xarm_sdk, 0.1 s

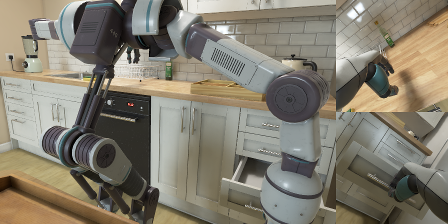R 218 -638 505, 64 -1 -77, 77 -1 64, 0, tips 22 52 152, 30 71 154, 6 72 154. L 621 351 1083, 0 0 -100, -100 0 0, 45, tips 21 -25 153, 30 -91 155, 6 -90 154. Base. Camera -654 -606 1128, 86 45 -25, 47 -88 3
right.set_servo_cartesian([218.3, -638.4, 504.9, 140.2, 0.0, 89.4])
right.set_gripper_position(0)
right.move_thumb(22.0, 51.5, 152.1)
right.move_index(29.6, 70.9, 154.4)
right.move_middle(6.4, 71.8, 153.7)
left.set_servo_cartesian([620.9, 350.6, 1083.2, -179.9, -0.1, -89.9])
left.set_gripper_position(325)
left.move_thumb(21.2, -24.7, 153.2)
left.move_index(29.8, -90.6, 154.8)
left.move_middle(5.5, -90.5, 154.2)
base.move(0.0, 0.0, 0.0)

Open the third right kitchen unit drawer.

right.set_servo_cartesian([205.5, -638.6, 506.9, 140.2, 0.1, 89.4])
right.move_thumb(24.7, 74.8, 141.9)
right.move_index(28.9, 53.3, 147.0)
right.move_middle(6.6, 64.0, 149.9)
left.set_servo_cartesian([620.4, 351.3, 1083.6, -179.9, -0.1, -89.9])
left.set_gripper_position(324)
left.move_thumb(21.2, -24.8, 153.2)
left.move_middle(5.6, -90.5, 154.2)
base.move(0.1, 0.0, 0.0)
